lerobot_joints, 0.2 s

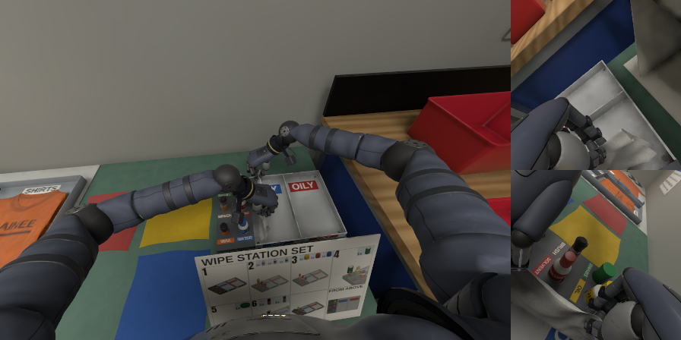R joints 72 31 -91 73 111 -53 -61, 567 -81 118, 0 0 -100, 1 100 0, 0, tips 16 38 124, 22 51 126, 4 51 126, -12 47 122, -27 49 109. L joints 56 21 -81 101 68 -57 -15, 405 -81 118, 0 0 -100, 0 100 0, 0, tips 14 -39 123, 20 -52 125, 5 -51 124, -12 -47 121, -28 -49 109. Torso joints 801. Base. Head -8 50. Camera 127 -11 688, 64 -9 -77, -14 -99 0
{"right_j1.pos": 72.4, "right_j2.pos": 30.9, "right_j3.pos": -91.1, "right_j4.pos": 72.6, "right_j5.pos": 111.4, "right_j6.pos": -53.3, "right_j7.pos": -61.1, "right_grip.pos": 0, "right_thumb_x.pos": 15.7, "right_thumb_y.pos": 37.8, "right_thumb_z.pos": 123.8, "right_index_x.pos": 22.2, "right_index_y.pos": 51.3, "right_index_z.pos": 125.6, "right_middle_x.pos": 3.7, "right_middle_y.pos": 51.5, "right_middle_z.pos": 126.2, "right_ring_x.pos": -12.3, "right_ring_y.pos": 47.5, "right_ring_z.pos": 121.8, "right_little_x.pos": -27.3, "right_little_y.pos": 49.1, "right_little_z.pos": 109.3, "left_j1.pos": 56.5, "left_j2.pos": 20.5, "left_j3.pos": -80.7, "left_j4.pos": 101.1, "left_j5.pos": 67.8, "left_j6.pos": -56.6, "left_j7.pos": -15.3, "left_grip.pos": 0, "left_thumb_x.pos": 14.3, "left_thumb_y.pos": -39.3, "left_thumb_z.pos": 122.8, "left_index_x.pos": 20.3, "left_index_y.pos": -51.7, "left_index_z.pos": 125.2, "left_middle_x.pos": 4.6, "left_middle_y.pos": -50.8, "left_middle_z.pos": 124.4, "left_ring_x.pos": -12.2, "left_ring_y.pos": -47.1, "left_ring_z.pos": 121.5, "left_little_x.pos": -28.0, "left_little_y.pos": -48.7, "left_little_z.pos": 109.2, "t1.pos": 800.7, "forward.pos": 0.0, "left.pos": 0.0, "turn_left.pos": 0.0, "pan.pos": -7.9, "tilt.pos": 50.1}

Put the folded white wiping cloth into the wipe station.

{"right_j1.pos": 70.7, "right_j2.pos": 31.7, "right_j3.pos": -90.5, "right_j4.pos": 71.6, "right_j5.pos": 111.6, "right_j6.pos": -53.3, "right_j7.pos": -63.5, "right_grip.pos": 0, "right_thumb_x.pos": 15.8, "right_thumb_y.pos": 49.6, "right_thumb_z.pos": 119.9, "right_index_x.pos": 20.5, "right_index_y.pos": 43.0, "right_index_z.pos": 122.9, "right_middle_x.pos": 3.8, "right_middle_y.pos": 46.6, "right_middle_z.pos": 123.5, "right_ring_x.pos": -12.2, "right_ring_y.pos": 48.3, "right_ring_z.pos": 121.7, "right_little_x.pos": -27.2, "right_little_y.pos": 49.1, "right_little_z.pos": 109.3, "left_j1.pos": 55.4, "left_j2.pos": 18.5, "left_j3.pos": -81.4, "left_j4.pos": 98.7, "left_j5.pos": 66.4, "left_j6.pos": -55.5, "left_j7.pos": -15.6, "left_grip.pos": 0, "left_thumb_x.pos": 16.2, "left_thumb_y.pos": -47.8, "left_thumb_z.pos": 119.8, "left_index_x.pos": 19.9, "left_index_y.pos": -44.3, "left_index_z.pos": 122.3, "left_middle_x.pos": 4.7, "left_middle_y.pos": -48.7, "left_middle_z.pos": 123.4, "left_ring_x.pos": -12.2, "left_ring_y.pos": -47.1, "left_ring_z.pos": 121.5, "left_little_x.pos": -27.9, "left_little_y.pos": -49.2, "left_little_z.pos": 109.2, "t1.pos": 800.8, "forward.pos": 0.2, "left.pos": 0.0, "turn_left.pos": 0.0, "pan.pos": -7.7, "tilt.pos": 50.0}
